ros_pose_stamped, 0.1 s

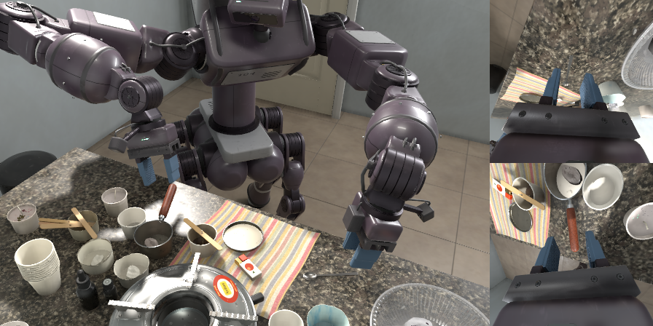R 655 -347 96, 42 7 -91, -44 -86 -27, 46. L 941 -41 61, 0 -22 -98, 97 -24 5, 36. Camera 1364 -397 631, -77 25 -59, 31 95 0
right_pose: {position: {x: 0.6554, y: -0.3467, z: 0.0955}, orientation: {x: -0.944, y: 0.251, z: -0.198, w: 0.088}}
right_gripper: {position: 0.0456}
left_pose: {position: {x: 0.9413, y: -0.0407, z: 0.0605}, orientation: {x: 0.784, y: 0.612, z: -0.066, w: 0.086}}
left_gripper: {position: 0.0356}

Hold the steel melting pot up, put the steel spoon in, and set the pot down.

right_pose: {position: {x: 0.6560, y: -0.3444, z: 0.0868}, orientation: {x: -0.944, y: 0.251, z: -0.198, w: 0.088}}
right_gripper: {position: 0.0356}
left_pose: {position: {x: 0.9417, y: -0.0397, z: 0.0544}, orientation: {x: 0.784, y: 0.615, z: -0.049, w: 0.068}}
left_gripper: {position: 0.0236}
